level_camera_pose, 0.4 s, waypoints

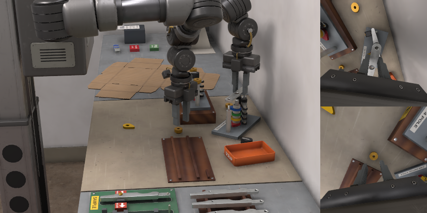R 56 677 1585, 0 100 0, 70 0 72, 35. L 253 601 1649, 0 100 0, 85 0 -53, 23. Base. Camera 730, -1 37 93, 100 2 0
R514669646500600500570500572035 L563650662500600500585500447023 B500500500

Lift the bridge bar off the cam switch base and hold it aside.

R520663636500600500600500507035 L563645678500600500585500447013
